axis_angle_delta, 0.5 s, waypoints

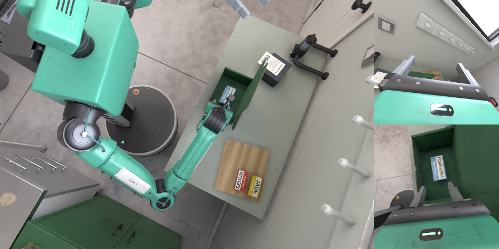R 532 21 109, 15 57 -81, 97 -24 0, 58. L 530 195 525, 79 -58 -19, -49 -78 39, 110. Base. Camera 433 -272 1046, -4 18 -98, 98 21 0

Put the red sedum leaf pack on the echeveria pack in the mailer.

right position: 3.1 -16.6 -0.8; rotation: -0.11 0.09 0.99 5.4
left position: 0.0 -0.1 0.0; rotation: 0.59 -0.47 0.66 0.1
base: 0.0 0.0 0.0
